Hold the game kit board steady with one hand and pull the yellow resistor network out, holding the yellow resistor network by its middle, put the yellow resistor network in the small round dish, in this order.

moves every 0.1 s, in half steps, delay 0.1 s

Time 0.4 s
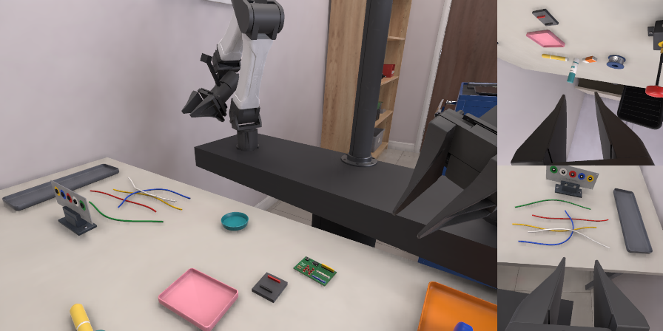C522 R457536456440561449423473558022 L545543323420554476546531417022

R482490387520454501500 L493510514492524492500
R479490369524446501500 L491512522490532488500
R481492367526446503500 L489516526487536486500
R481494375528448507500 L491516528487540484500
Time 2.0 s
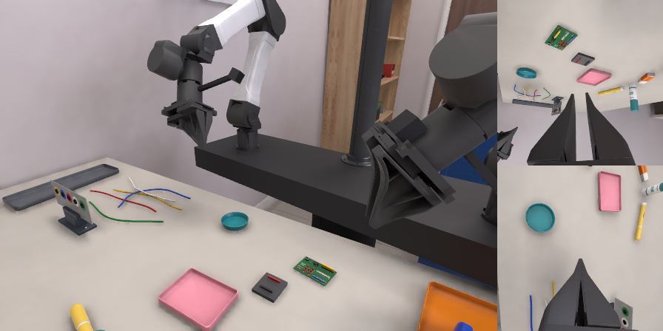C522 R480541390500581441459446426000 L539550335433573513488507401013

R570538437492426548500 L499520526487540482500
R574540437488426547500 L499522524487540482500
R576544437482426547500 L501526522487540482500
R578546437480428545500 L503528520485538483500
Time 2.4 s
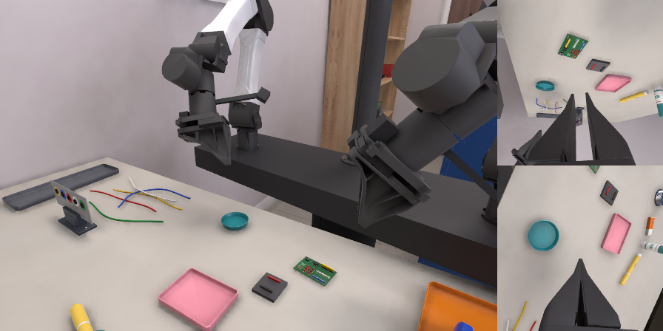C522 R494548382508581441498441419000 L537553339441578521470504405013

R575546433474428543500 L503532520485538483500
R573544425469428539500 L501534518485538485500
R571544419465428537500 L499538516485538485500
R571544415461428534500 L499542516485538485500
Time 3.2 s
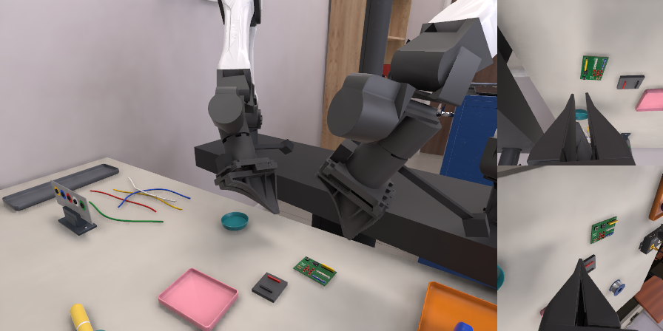C522 R516567364528573437561436453000 L536564346463588530439502420013

R542512438466454509500 L498526502490522494500
R530506453474466505500 L498520500492516496500
R519500469480476505500
hold
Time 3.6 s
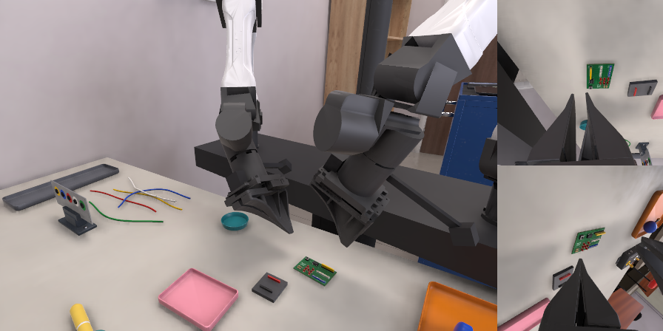C522 R521569357536567435570434472000 L537568347469590530433502426013

hold
L496502496496504500500
hold
hold
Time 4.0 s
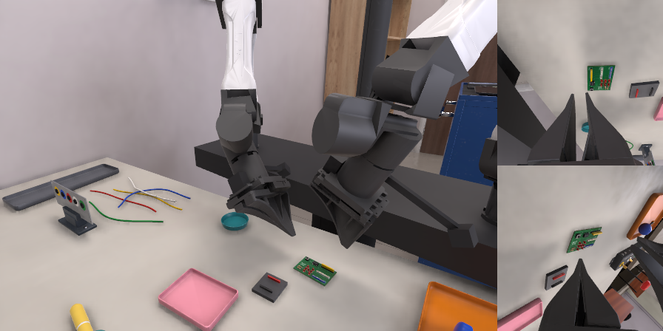C522 R522569356538565434571434475000 L536568347470590530432501427013

R506500490 L490504496
R509504482494494500500 L482512499496502502500
R515512469490492500500 L470524501494504504500
R520516457486490501500 L456536502
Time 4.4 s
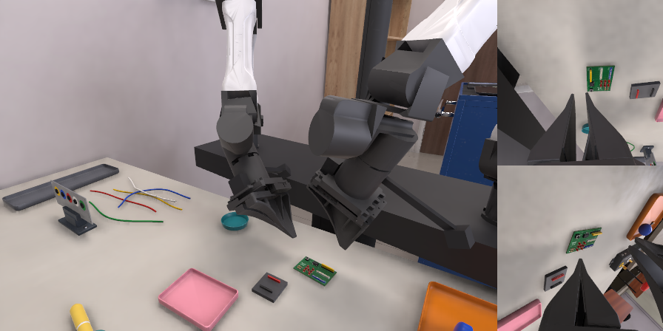C522 R522570355538565434572434476000 L536569347471591530431502427013

R522520453484490501500 L450542500492504506500
R520522455482490501500 L452542498492502508500
R515518465482490501500 L462536495
R509514476 L474526495494498508500
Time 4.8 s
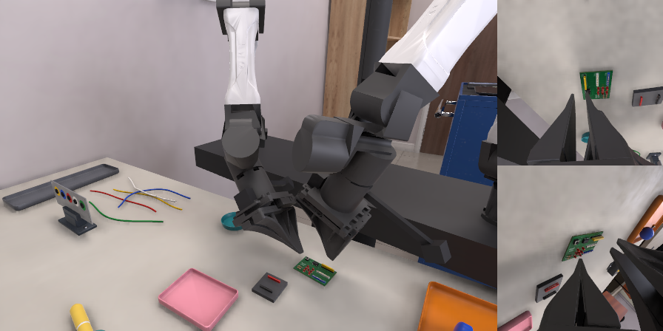C522 R525575350540563433573434482000 L531576348471591529429500430013

L482518495494498508500
hold
R504494490492496500500
hold
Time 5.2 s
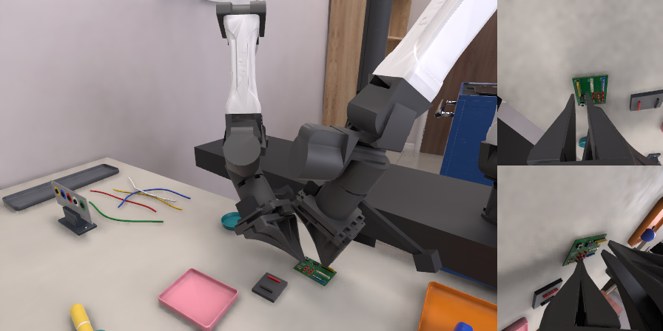C522 R525576348541560432573433485000 L529578348469591527429497430013

L494502496
R502502496 L496506498498498500500
R502508494498496500500 L494510500500498498500
R498516498502498504500 L494512502500500496500
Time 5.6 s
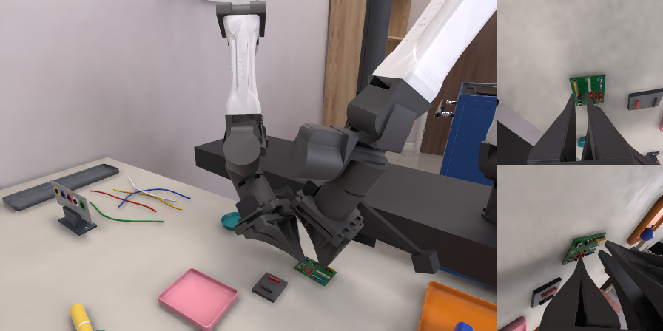C522 R525577348541560431573433485000 L529579348469591527429497430013

R490524506504500506500 L494512500
R481536521510502512500
R471556537519504517500
R469556539521506519500
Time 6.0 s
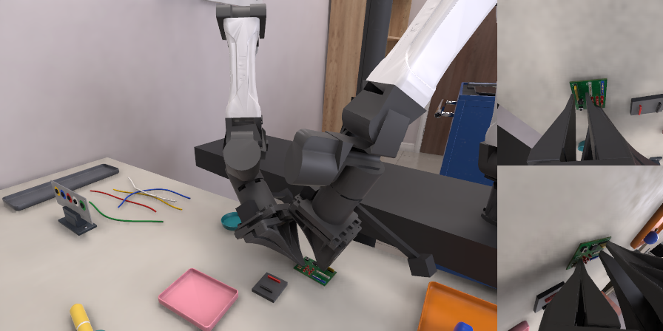C522 R524578348540561432574434485000 L529580348470591527429498430013

R471556539
R471554539
hold
hold
R468560543525506521500 L498500500
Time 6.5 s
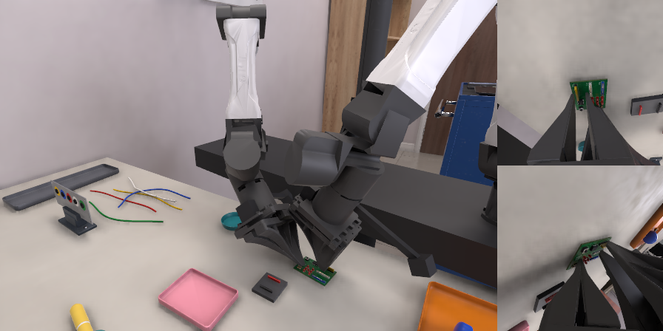C522 R524579348540561431574435485000 L529580348470591528429498430013

R464570551529506525500 L500500500
R460574554531506527500 L502500502
hold
R460572554 L500498500
hold
L496496498498498502487
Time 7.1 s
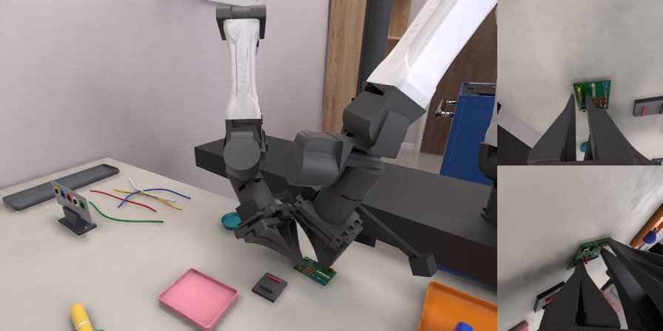C522 R524579349540561432574435484000 L529580349471592528428498430013

hold
hold
hold
hold
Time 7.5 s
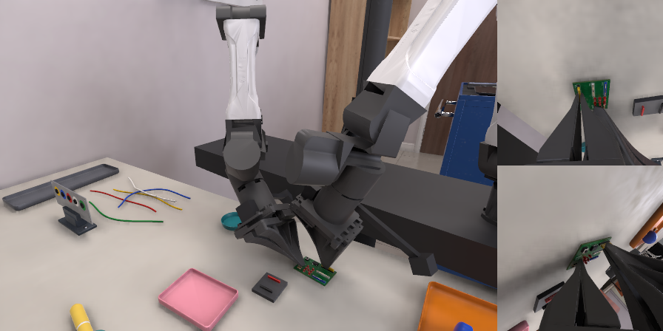C522 R524579349540561432574435485000 L529580349471592527429498430001

L498494500
L498490500
L498486500
L498482500500500500500
L498478500
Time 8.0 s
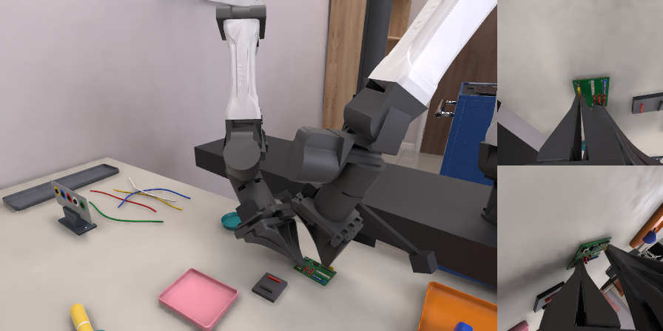C522 R524579349540561432574435485000 L529579349470591527429497430001

L500476500
L504482500
hold
hold
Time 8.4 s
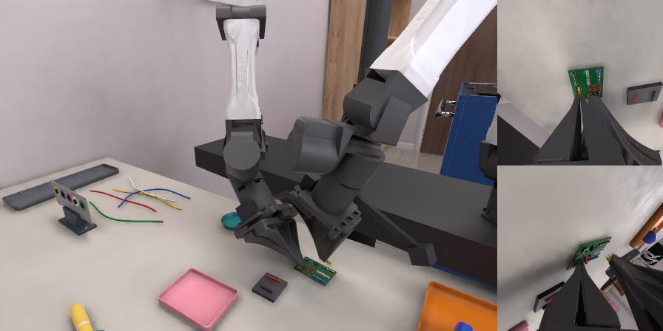C522 R524579349540561432574435485000 L528576349469591527429497430001

hold
R483528521514502511500 L500494504
R502492496500498500500 L496490506
R504472498498500498500 L494488508500498500500
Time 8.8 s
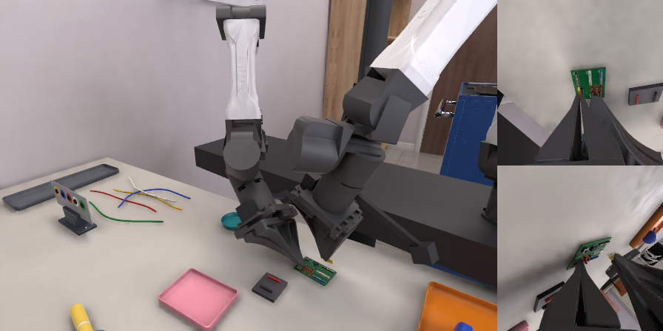C522 R524579348540561431574434485000 L528575349470592527428497430001

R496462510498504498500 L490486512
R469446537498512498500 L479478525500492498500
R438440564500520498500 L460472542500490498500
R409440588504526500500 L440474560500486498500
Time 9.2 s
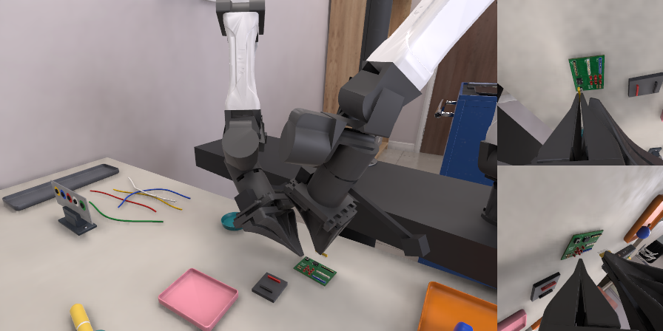C522 R523573350539559429573433486000 L526573351469591527428497431001

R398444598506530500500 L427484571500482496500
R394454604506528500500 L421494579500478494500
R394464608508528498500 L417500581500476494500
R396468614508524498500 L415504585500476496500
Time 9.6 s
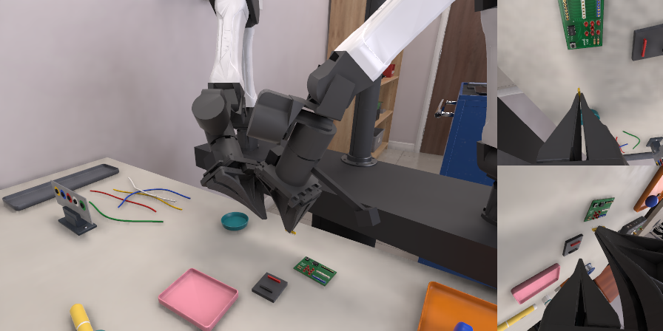C522 R504561365525558422569433473000 L511570365467591526431496428001

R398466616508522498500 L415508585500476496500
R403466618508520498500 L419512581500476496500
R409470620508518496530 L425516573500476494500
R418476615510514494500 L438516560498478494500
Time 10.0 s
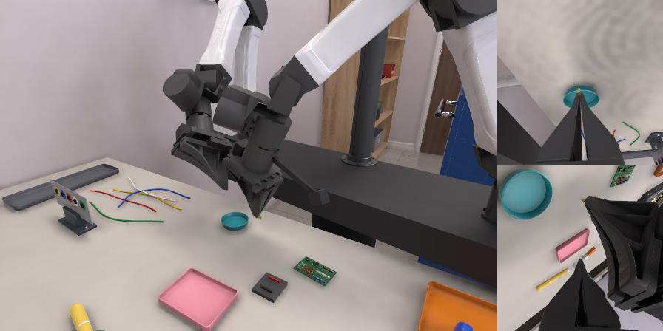C522 R484553380510557418565434462000 L497571379465590525437496423001

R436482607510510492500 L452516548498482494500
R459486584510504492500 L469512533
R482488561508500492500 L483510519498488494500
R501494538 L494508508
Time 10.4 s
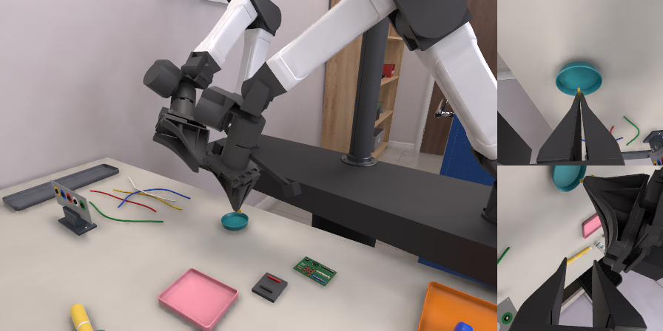C522 R472550393502559419560434454030 L489572386463590523441496419001

R509500524504494494500
hold
R510500506
hold
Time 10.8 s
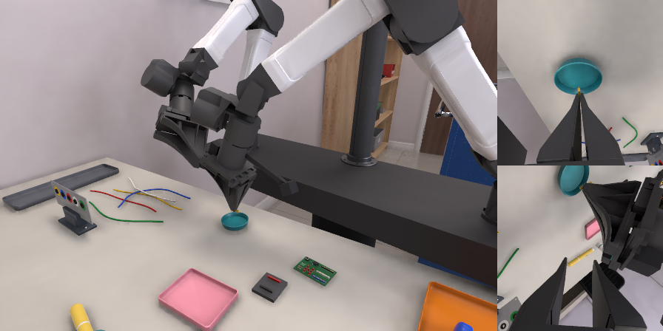C522 R473550395504560420559434454030 L489572386464591522443497418001

L500512500
L496520502
L496530504500498500500
L496534502
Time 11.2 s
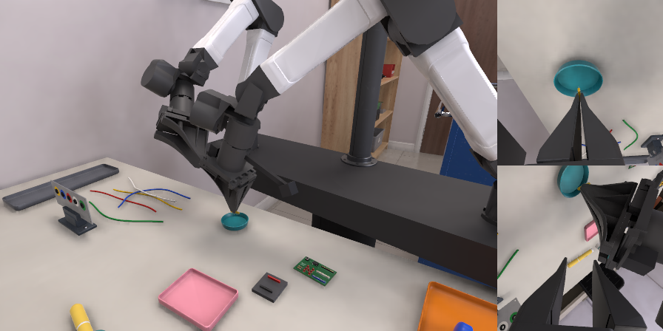C522 R473550395505560420559434454030 L489574386465591521443497418001

L494530502
L492526502
hold
hold
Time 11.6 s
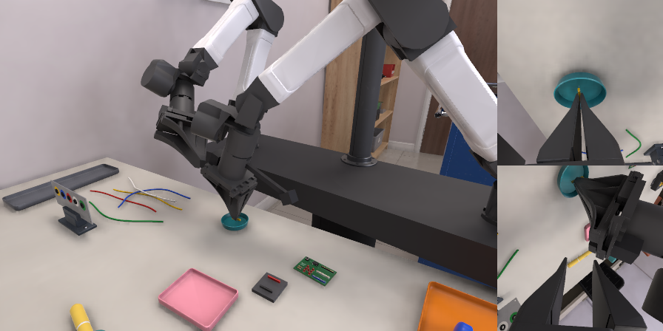C522 R473550395505560420559434454030 L489578386465591521443497418001

hold
hold
L496504500500498502512
hold
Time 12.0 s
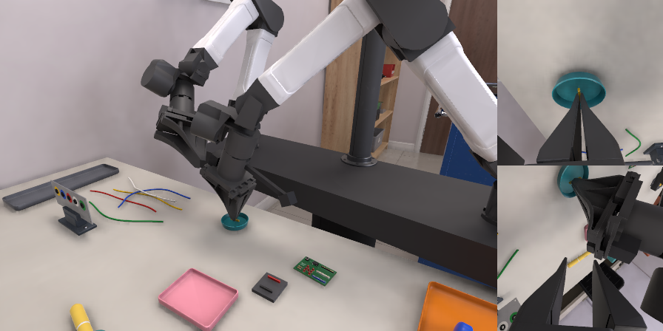C522 R473550395505560420559434454030 L488578387464591521443497418001

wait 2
L498502500
L502494498
L508482496
L520458487
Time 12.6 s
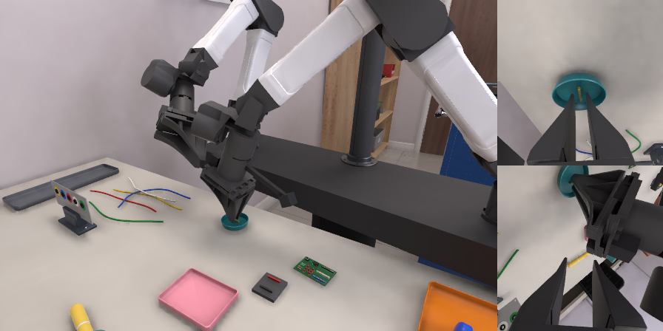C522 R473550395505560420559434454030 L489578386464591521443497418013

L533432479500498502517
L555416464
L574414453
L584422449
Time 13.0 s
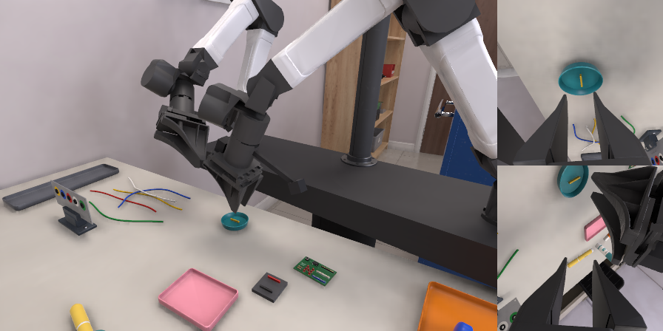C522 R473550395505560420559434454030 L494567382461590521444496417030

L586434453
L575450463
L557466476
L538482487500504494500
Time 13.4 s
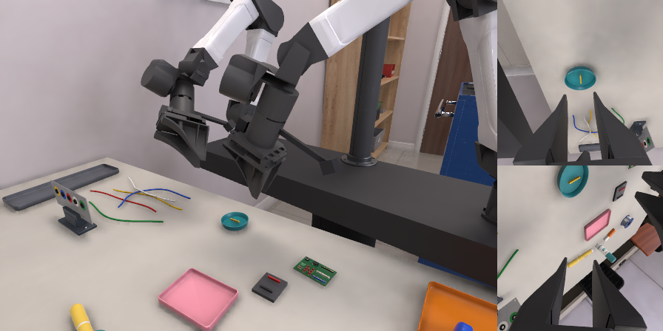C522 R473550395505560420559434454030 L504557376461590520445495417030

hold
L514498497
hold
hold
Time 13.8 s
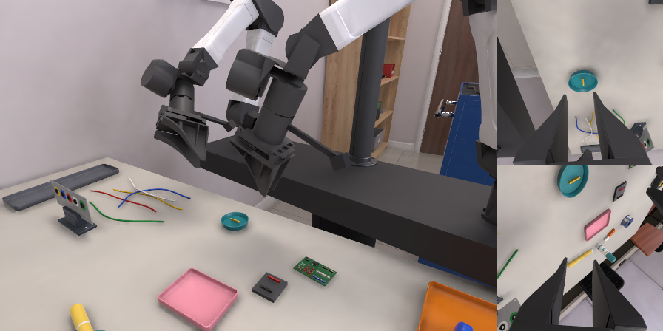C522 R473550395505560420559434454030 L506557375463591520445496417030

hold
hold
hold
hold
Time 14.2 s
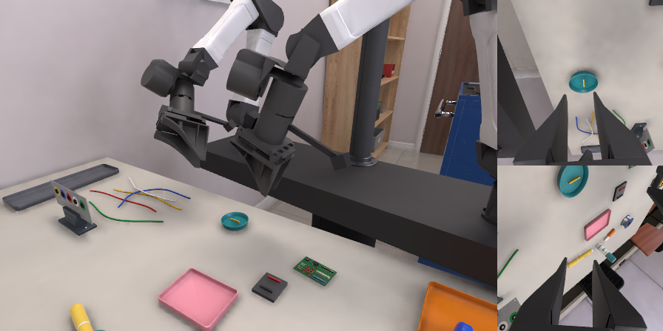C522 R473550395505560420559434454030 L506557375463591520444496417030

hold
hold
hold
hold
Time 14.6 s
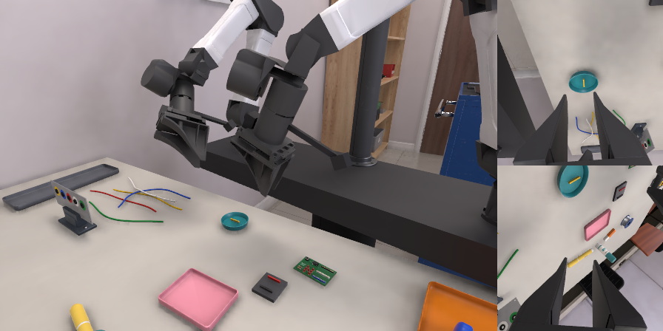C522 R473550395505560420559434454030 L506557375463591520444496417030

done
